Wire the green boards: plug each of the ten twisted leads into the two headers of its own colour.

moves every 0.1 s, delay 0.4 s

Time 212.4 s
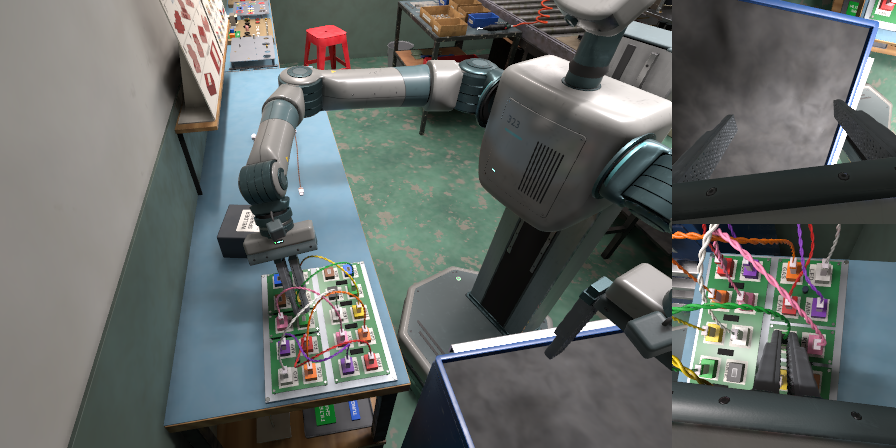C544 R482667359521589460402517487008e482604470 L576619295500600500455500589128e653578271

R502505501
R502507501
R501507500
R499505498
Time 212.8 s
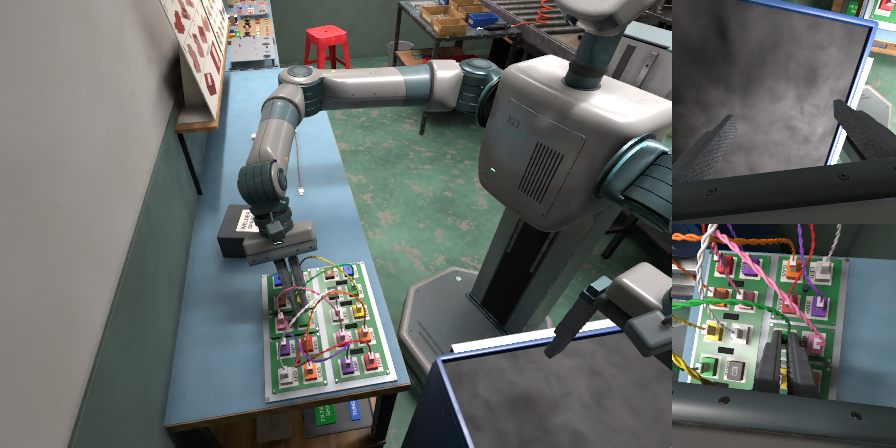C544 R482667359521590461402517487008e482603470 L576619295500600500455500589128e653578271

R498503496500500501500
R499503497497500504500
R500503498494500509500
R501502501491500512500
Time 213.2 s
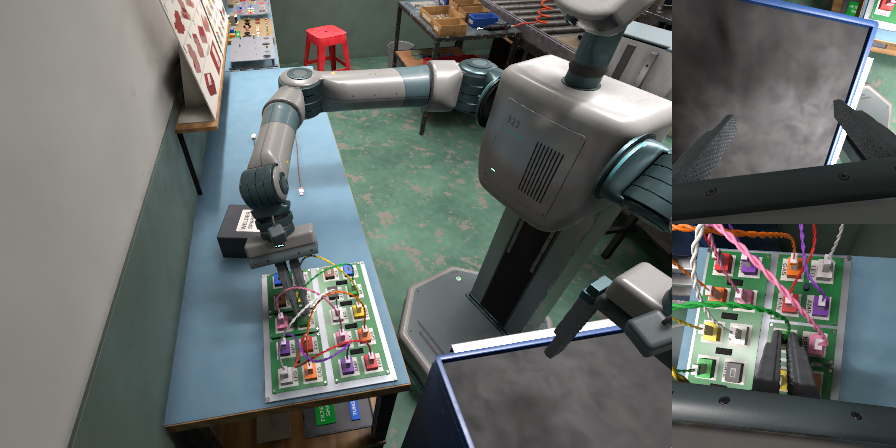C544 R482669359521589460402517486008e482605470 L576619295500600500455500589128e653578271

R501503502491500512500e498498519
R501504503494500508500
R501506503
R501508503
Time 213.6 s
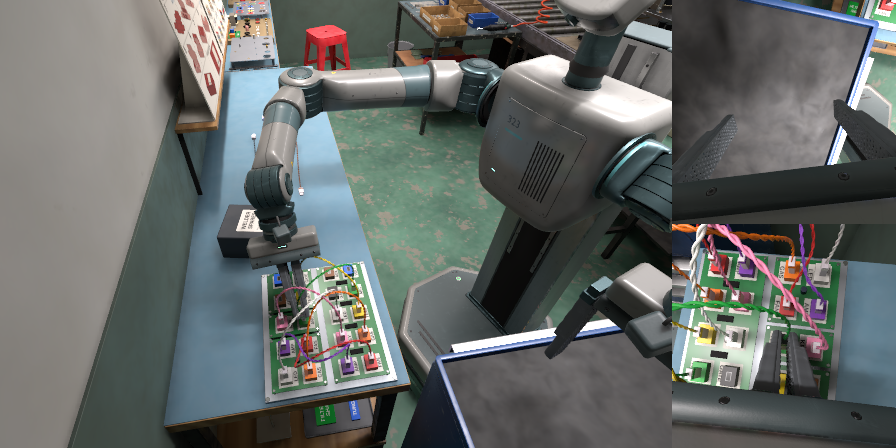C544 R482670358514589456401508486008e482604472 L576619295500600500455500589128e653578271

R501509503
hold
hold
R501503502501500500500
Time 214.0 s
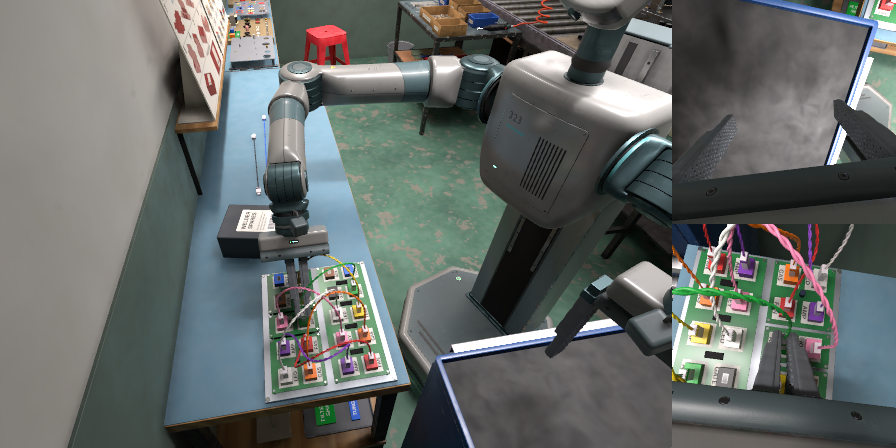C544 R482670358507587450401500485008e481604476 L576619295500600500455500589128e653577270

R501498501501500499500
R500495502504500496500
R499493504507500492500
R499491504508500489500
R500492504509501488500
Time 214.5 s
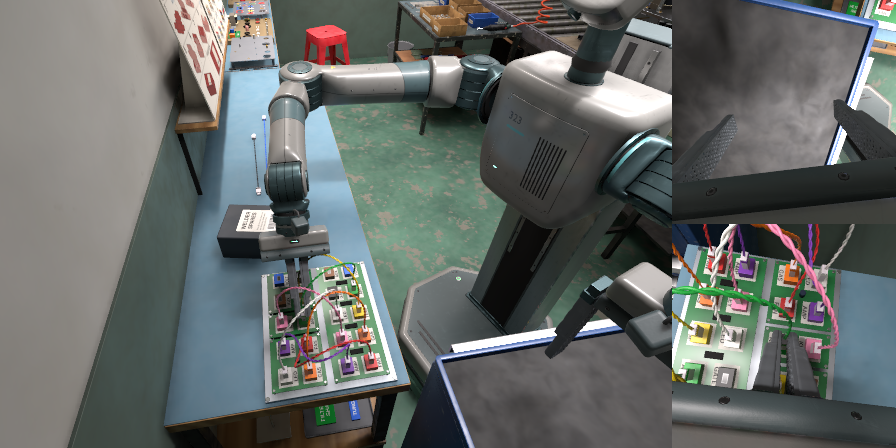C544 R482670358507586450401500485008e481604476 L576619295500600500455500589128e653577270

R501495503506500491500
hold
R501499502501500499500
hold
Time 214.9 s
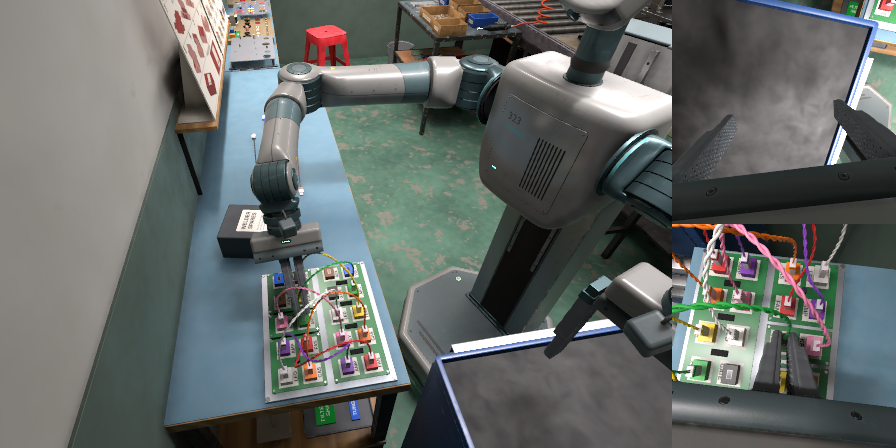C544 R482668359517589458402512486008e482603472 L576619295500600500455500589128e653577270

hold
hold
R501502500
R501504498
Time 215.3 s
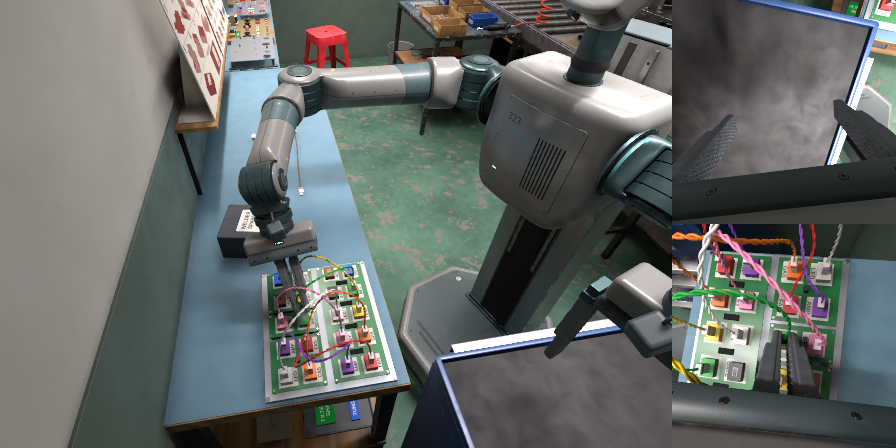C544 R482667359521589461402517487008e482603470 L576619295500600500455500589128e653577270

R501507498501500500500
R501507498
R500505498
R499503496499500501500
R499503496497500505500
